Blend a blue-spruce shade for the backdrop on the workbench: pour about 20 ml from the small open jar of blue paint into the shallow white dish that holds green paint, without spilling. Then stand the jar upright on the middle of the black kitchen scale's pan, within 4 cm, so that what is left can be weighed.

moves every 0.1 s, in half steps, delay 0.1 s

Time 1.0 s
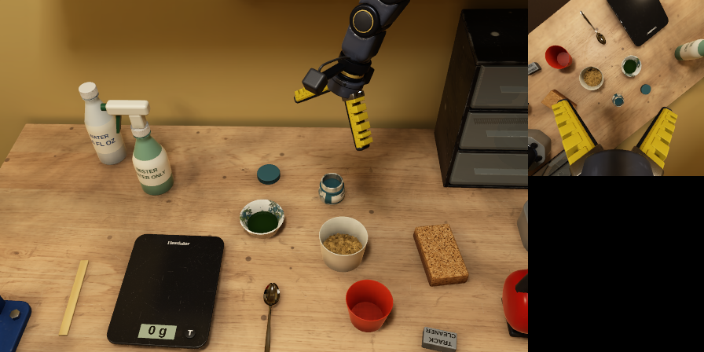C546 R517639408468594487435489575088e568561400

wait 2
R498504495498502499500
R498510490496504500500
R496514485493506501500e493510495
R495520481491510500500e490516489
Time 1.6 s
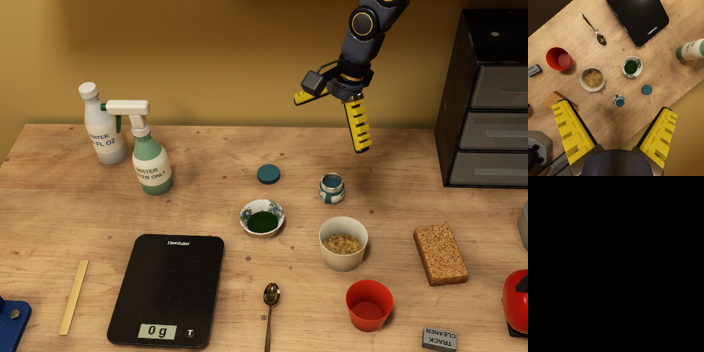C546 R517640406468594486436490576088e567562400

R493526475489514500500e488520488
R492532473487516501500e486522487
R492536473485520500500e485528485
R492540473485524500500e484530482
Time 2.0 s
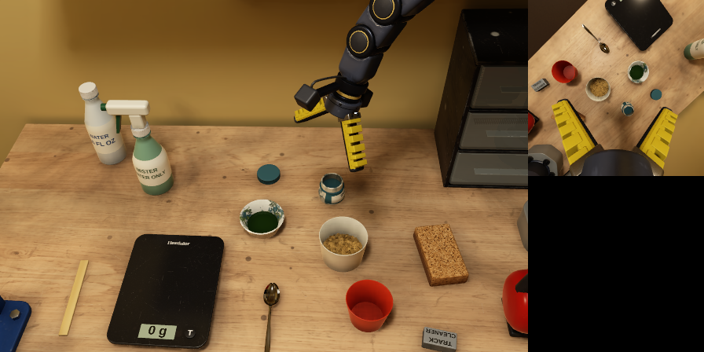C546 R516645401466592481443496582088e565566397

R493542477484526502500e484532482
R493546482485530500500e483536479
R493548486487532501500e484538478
R494550493491536500500e486540477
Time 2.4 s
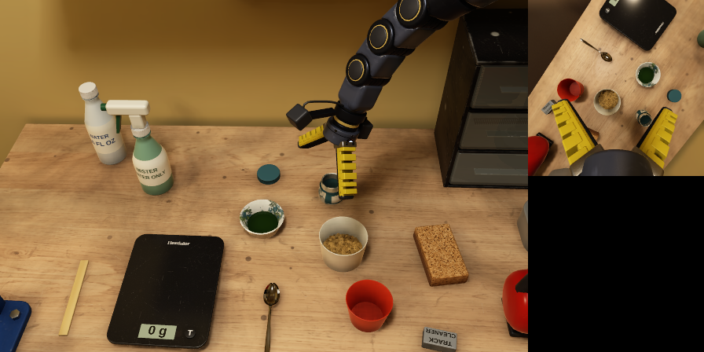C546 R514654396462590477461507592088e561573393

R498550504493540501500e487542475
R501550513495540502500e490544474
R505550519497540501500e491544474
R508548527501542503500e493544475
